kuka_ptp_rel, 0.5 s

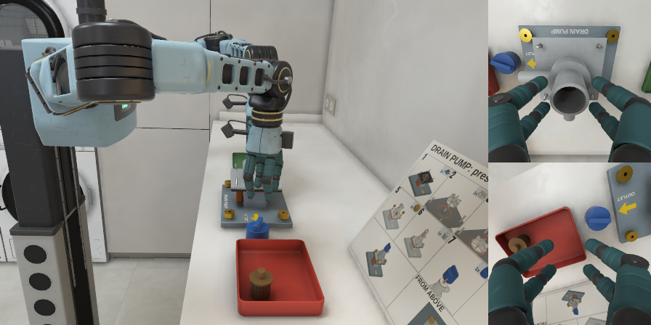R joints 113 57 -113 111 100 -83 -19, 449 -236 165, 1 0 -100, 34 94 0, 36, tips 18 -26 131, 19 26 131, -19 25 131, -19 -26 131. L joints 100 17 -95 92 99 -88 -15, 449 1 181, 0 0 -100, -1 100 0, 51, tips 19 34 131, 19 -34 131, -19 -33 131, -19 34 131. Torso joints 802. Base. Camera 377 -920 463, 4 94 -34, 100 -3 4

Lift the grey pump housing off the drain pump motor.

R: GRIP(36.4)
L: PTP_REL {A1 -0.25, A2 -0.02, A3 -0.10, A4 -0.09, A5 -0.24, A6 0.16, A7 -0.08}
L: GRIP(51.7)
